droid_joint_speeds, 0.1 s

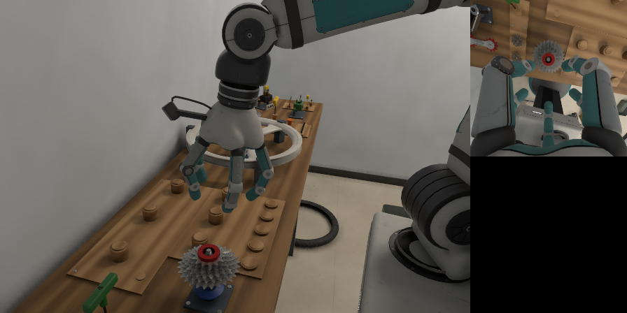R joints -23 -14 120 0 66 149, 415 155 253, 13 5 -99, -57 -81 -12, 81, tips 0 -48 146, 45 -15 147, 29 39 147, -28 39 147, -46 -15 147. Torso joints 565. Camera 200 604 553, 35 -83 -44, -91 -40 2

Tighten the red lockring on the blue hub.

[0.05, -0.08, -0.04, 0.06, 0.11, -0.36, 0.49, 0.000, 0.000, 0.000, 0.000, 0.000, 0.000, 0.000, 0.000, 0.000, 0.000, 0.000, 0.000, 0.000, 0.000, 0.000, 0.000]
